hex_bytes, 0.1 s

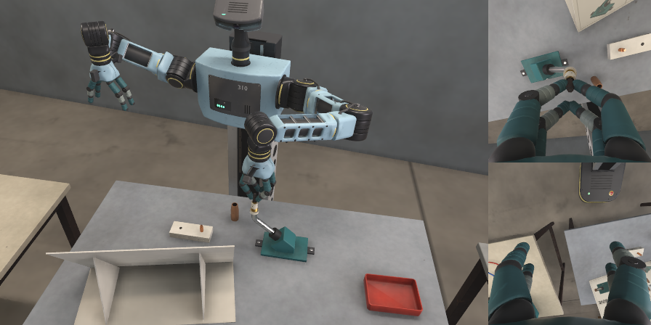R -426 645 1102, 0 100 0, 94 0 -35, 112, tips 19 -66 131, 19 66 131, -19 66 131, -19 -66 131. L 47 768 802, 0 100 0, -91 0 41, 4, tips 19 11 130, 19 -9 131, -19 -5 130, -19 5 130. Base. Camera 972, 1 63 77, 100 -1 0

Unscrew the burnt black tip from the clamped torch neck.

8008008008008008000008008008008008008008008008008008008008068297FE8027FE537FFF800800800800800800800800800800800800800800800
